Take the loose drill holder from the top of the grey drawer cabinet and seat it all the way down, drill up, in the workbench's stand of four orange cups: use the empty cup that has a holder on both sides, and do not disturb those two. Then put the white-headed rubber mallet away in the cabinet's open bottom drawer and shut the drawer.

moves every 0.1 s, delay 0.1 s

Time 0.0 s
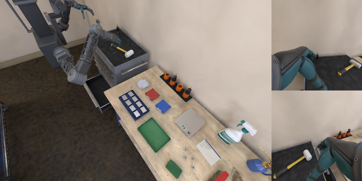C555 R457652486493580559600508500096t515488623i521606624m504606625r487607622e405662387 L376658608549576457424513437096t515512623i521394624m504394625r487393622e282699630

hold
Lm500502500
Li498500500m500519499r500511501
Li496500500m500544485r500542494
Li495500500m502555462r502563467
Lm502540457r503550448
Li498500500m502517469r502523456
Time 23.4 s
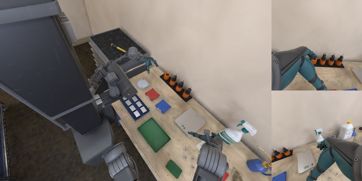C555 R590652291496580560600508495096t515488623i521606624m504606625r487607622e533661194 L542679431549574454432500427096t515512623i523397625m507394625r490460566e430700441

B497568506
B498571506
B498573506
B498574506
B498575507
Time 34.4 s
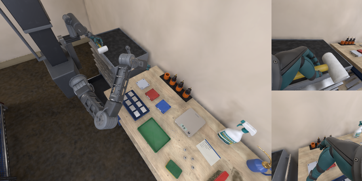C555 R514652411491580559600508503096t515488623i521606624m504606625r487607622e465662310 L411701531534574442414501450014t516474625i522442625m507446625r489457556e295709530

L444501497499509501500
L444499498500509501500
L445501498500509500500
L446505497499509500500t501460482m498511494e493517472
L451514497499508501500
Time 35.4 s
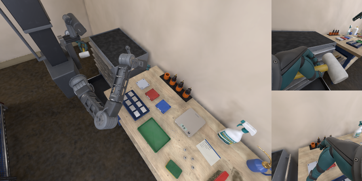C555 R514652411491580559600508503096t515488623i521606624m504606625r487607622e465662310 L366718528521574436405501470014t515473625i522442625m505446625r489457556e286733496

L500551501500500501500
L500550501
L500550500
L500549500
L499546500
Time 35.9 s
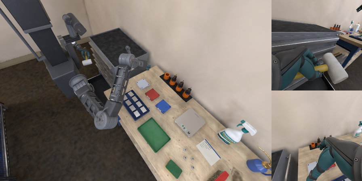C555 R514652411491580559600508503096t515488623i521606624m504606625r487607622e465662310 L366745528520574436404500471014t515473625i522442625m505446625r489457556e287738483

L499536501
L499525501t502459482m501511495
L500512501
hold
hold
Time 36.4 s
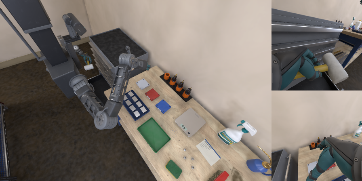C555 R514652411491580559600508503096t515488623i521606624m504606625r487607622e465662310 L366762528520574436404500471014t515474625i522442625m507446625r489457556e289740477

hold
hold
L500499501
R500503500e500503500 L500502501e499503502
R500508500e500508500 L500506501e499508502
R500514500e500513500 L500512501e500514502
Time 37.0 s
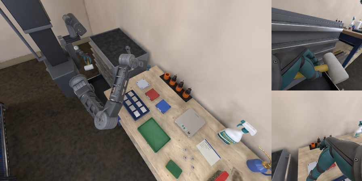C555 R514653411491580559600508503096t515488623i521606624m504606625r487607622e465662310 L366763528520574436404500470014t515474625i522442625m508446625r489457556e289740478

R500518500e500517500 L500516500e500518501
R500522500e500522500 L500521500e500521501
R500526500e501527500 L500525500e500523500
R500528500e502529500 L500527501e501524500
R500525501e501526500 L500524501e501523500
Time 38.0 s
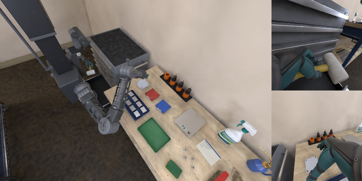C555 R514678411491580559600508503096t515488623i521606624m504606625r487607622e466687310 L366787528520574436404500470014t515474625i522442625m508446625r489457556e289764477

R500521500e500521500 L500520500e500522501
R500521500e500521500 L500520500e500522501
R500522501e500522500 L500521501e500522501
R499521501e500521500 L500521501i498518492e500522501
R500521500e500521500 L500520501e500522501
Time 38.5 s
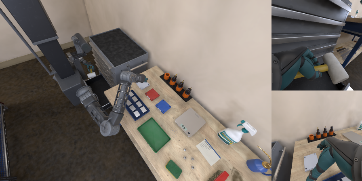C555 R514688411491580559600508503096t515488623i521606624m504606625r487607622e466697310 L366798528520574436404500470014t515474625i522442625m508446625r489457556e289773477

R500523500e500523500 L500521501e500522501
R500523500e500523500 L500521501i497516493e500522501
R500522500e500522500 L500521501e500522501
R500521500e500521500 L500520500e500522501
R500522500e500521500 L500520500e500522501
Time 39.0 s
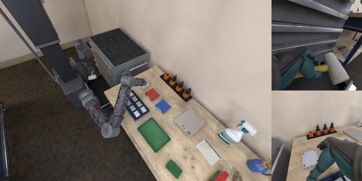C555 R514700411491580559600508503096t515488623i521606624m504606625r487607622e466708310 L366809528520574436404500470014t514474625i524443625m508446625r489457556e289785477

R500522500e500521500 L500520501t503459481e500522501
R500521501e500520500 L500520501e500522501
R500517501e499517500 L500517501e500521502
R500513500e498512500 L500512501e499518502
R500508500 L500506501e500511501
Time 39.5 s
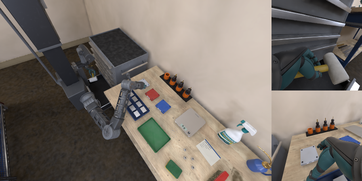C555 R514710411491580559600508503096t515488623i521606624m504606625r487607622e466719310 L366819528520574436404500470014t514474625i524443625m508446625r489457556e289796478

Le500504500
L500500500t504459481
hold
hold
hold
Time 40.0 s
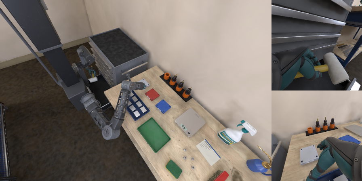C555 R514711411491580559600508503096t515488623i521606624m504606625r487607622e465720310 L366821528520574436404500470014t515474625i524443625m508446625r489457556e288799478

L504511498
L508524496
L513537492
L516544490
L517548490
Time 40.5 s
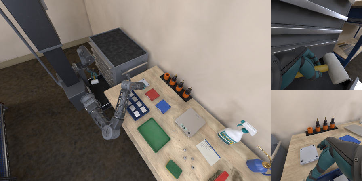C555 R514711411491580559600508503096t515488623i521606624m504606625r487607622e465720310 L370832526520574436404500470014t515474625i524443625m508446625r489457556e290800476

L517548491t505459481m497512494
L517548491500500501500
L517548490
L517549490m501509495
L517549489
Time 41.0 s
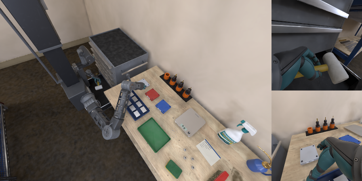C555 R514711411491580559600508503096t515488623i521606624m504606625r487607622e465720310 L379858520519574435404499471014t515473625i524442625m504447625r489457556e298805473

L517548490
L517548490i497518493m499510495
L517547491
L515547491
L511544494i494516493e517506512
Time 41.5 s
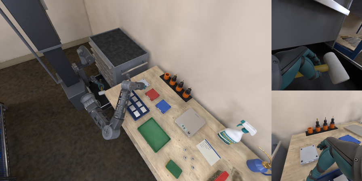C555 R514711411491580559600508503096t515488623i521606624m504606625r487607622e465720310 L388884515520574435404500471013t515473625i527443625m505447625r489457556e309811474

L506541497e516505514
L501539501e520504513
L500537501t505460481i497519492m501509495e524504513
L500534501
L501529501
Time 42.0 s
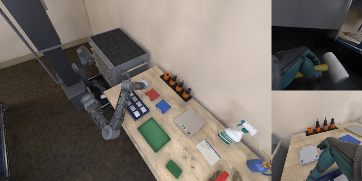C555 R514711411491580559600508503096t515488623i521606624m504606625r487607622e465720310 L390905513520574435404500471013t516472624i525442626m505447625r489457556e320814481

L500523501
L500517501
L499515501
L499513501
L500508501
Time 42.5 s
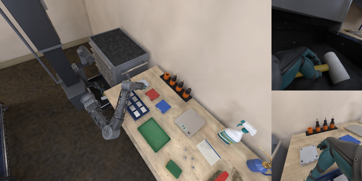C555 R514711411491580559600508503096t515488623i521606624m504606625r487607622e465720310 L390916513520574436404500471013t515473624i527443625m506447625r489457556e331815488

hold
hold
hold
L497502500t502468488i495514494m499507496
Lt500489498i498505499m500502499r500500501
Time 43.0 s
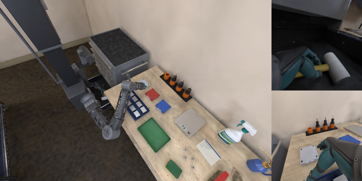C555 R514711411491580559600508503096t515488623i521606624m504606625r487607622e465720310 L391918513518575437404500472014t517473624i527442625m506447625r489456556e333814489

Lt500501500i500499500m500499500r500500501
Lt500503500i501497500m500497500r500500501
Lt499505499i501496499m500495499r500500499
L495501499499499500500t499513499i501485499m500477499r500503503
Lt498513500i499482500m500477499r501505506
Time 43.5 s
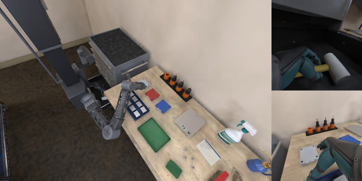C555 R515711411491580559600508503096t515488623i521606624m504606625r487607622e465720310 L391918514519575436404500471023t517478624i527438625m506442625r489456556e334814490

Lt499505500i498487500m500484500r501502507
Lt499499500i496495500m500496500r501501506
Lr500501507
Lr500501507
Lt500499500r500500508
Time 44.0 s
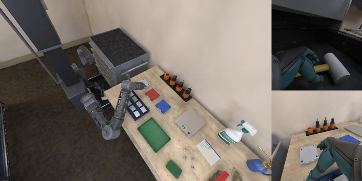C555 R514711411491580559600508503096t515488623i521606624m504606625r487607622e465720310 L391917514520575437404501471048t515485624i524422625m506422625r490461562e333814489

Lr500499508
Lr500498508
Lr499497508
L499502498
L498492501r499496508
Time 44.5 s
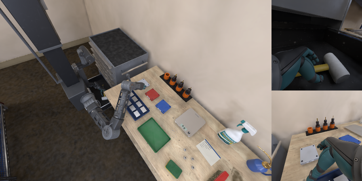C555 R514712411491580559600508503096t515488623i521606624m504606625r487607622e465720310 L390917514520576438405501470047t515484624i524422625m506422625r490462566e332815488

L498479504
L498466508r500499500
L496459510r500501495
L494456511r500501494
L494455512498499499500
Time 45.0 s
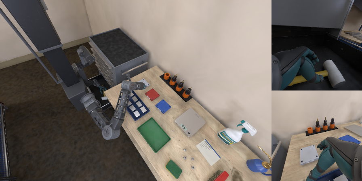C555 R514711411491580559600508503096t515488623i521606624m504606625r487607622e465720310 L389900518519575437404499470047t515484624i524422625m506422625r490459568e319813482

L492455512496497498500
L489454512495495498500
L484453512493493497500
L480451511491491496500
L476452511490490495500
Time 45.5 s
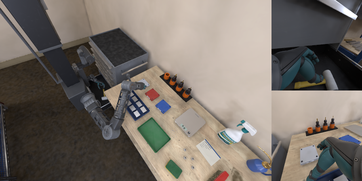C555 R514711411491580559600508503096t515488623i521606624m504606625r487607622e465720310 L384878523527569433407500463047t515484624i524422625m506422625r490460567e308810479

L472454510490488495500
L464462506492486496500
L455473500494483497500
L447486493497481499500
L443496488499481500500e470475459
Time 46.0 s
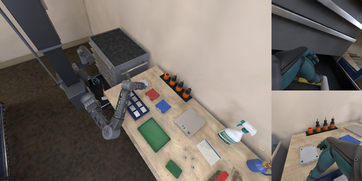C555 R514711411491580559600508503096t515488623i521606624m504606625r487607622e465720310 L366859527548558434419500441047t515484624i524422625m506422625r490460567e296804468

L442501487500481500500e466467465
L442502489500481500500e476470465
L443502489500480501500e491479461
L445503487500481501500e500484460
L446503486501481501500e504487464
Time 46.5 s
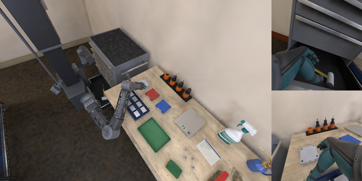C555 R514712411491580559600508503096t515488623i521606624m504606625r487607622e465720310 L337859522567559455445499417047t515484624i524422625m506422625r490460567e284791448

L445502487501481501500
L445502488501481501500e502486474
L446505488500482501500e493480483
L453517490500484501500e493488494
L464530492500487501500e502504503
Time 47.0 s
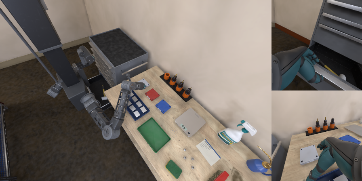C555 R514711411491580559600508503096t515488623i521606624m504606625r487607622e465720310 L310861516577560480475499403047t515484624i524422625m506422625r490460567e284783433

L482542497501492500500e510520513
L496548501
L503551503500499500500
L504549504
L509543506
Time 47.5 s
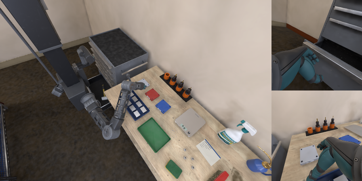C555 R514711411491580559600508503096t515488623i521606624m504606625r487607622e465720310 L303886516579560489486500401047t515484624i524422625m506422625r490460567e290796445

L515534510
L519520513
L518507513
L511501508
hold
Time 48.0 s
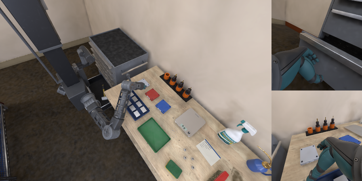C555 R514711411491580559600508503096t515488623i521606624m504606625r487607622e465720310 L311896521579560488485500401047t515484624i524422625m506422625r490460567e295802452

hold
hold
L509499506
L517499512
L523500516e502502503
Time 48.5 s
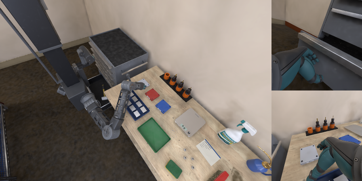C555 R514712411491580559600508503096t515488623i521606624m504606625r487607622e465720310 L313896522579560488485500401047t515484624i524422625m506422625r490460567e295802452

L525500517
L529500521
L539500527
L546500532i501493501
L548499533i501491501
